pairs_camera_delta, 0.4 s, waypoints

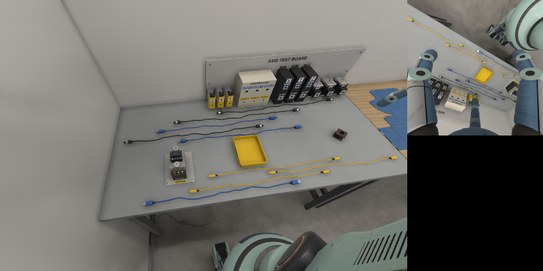R 456 -23 344, 0 59 81, -99 12 -9, 142, tips 0 -82 147, 71 41 147, -71 41 147. Base. Head -8 54. Camera 1542, 0 -59 -81

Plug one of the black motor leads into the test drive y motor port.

position x=-8 y=-1 z=+7 grip=-7 thumb thumb_x=+0 thumb_y=+11 thumb_z=+0 index index_x=-9 index_y=-5 index_z=+0 middle middle_x=+9 middle_y=-5 middle_z=+0 | base forward=+0 left=+0 turn_left=+0.0 | head pan=+0.3 tilt=+0.1
